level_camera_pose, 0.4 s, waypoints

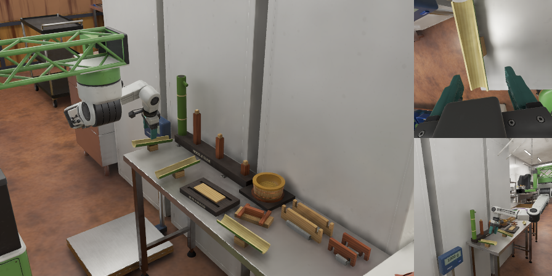R -271 914 1906, -9 93 34, 49 34 -80, 70. Camera 1048, 0 45 90, 100 -1 0
R432729726491593534549534420070

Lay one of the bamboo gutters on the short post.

R424730729486592536547538420070
